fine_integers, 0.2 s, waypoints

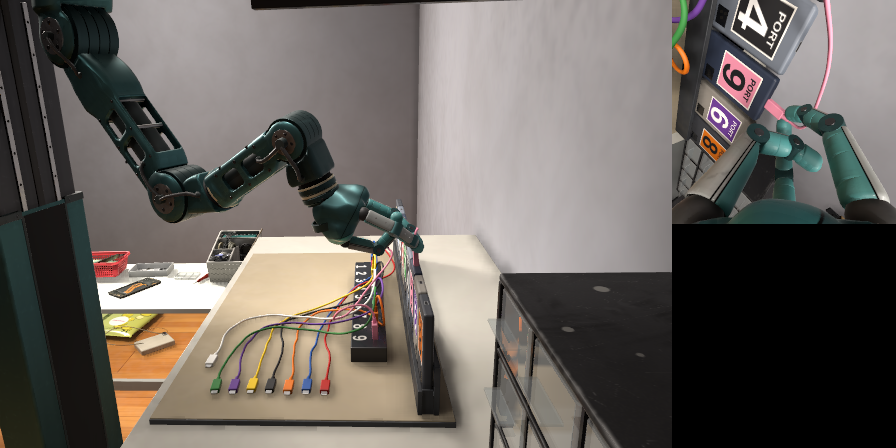R 685 -94 182, 87 16 -47, 46 8 88, 16, tips 0 30 105, 9 5 153, -8 5 154. Base. Camera 759 -858 436, -23 93 -27, 97 24 -3
68492,-9428,18180,14342,17250,10397,1640,0,2971,10462,905,522,15301,-809,467,15362,0,0,0

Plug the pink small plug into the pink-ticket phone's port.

68526,-9408,18148,14344,17258,10403,2998,0,2971,10657,1800,1020,15250,-1651,962,15362,-11,1,0
